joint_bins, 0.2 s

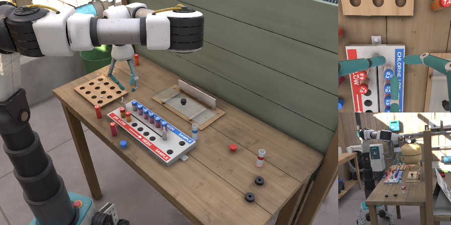R joints 91 78 -105 128 -102 77 -69, 342 -289 115, 6 -1 -100, 51 -86 3, 35, tips 0 -24 199, 21 12 199, -21 12 200. Torso joints 450. Base. Camera -569 -774 814, 73 25 -64, 30 -95 -4

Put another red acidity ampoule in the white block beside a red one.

125 104 134 101 136 131 124 51 128 128 128 128 128 128 128 128 128 128 128 128 128
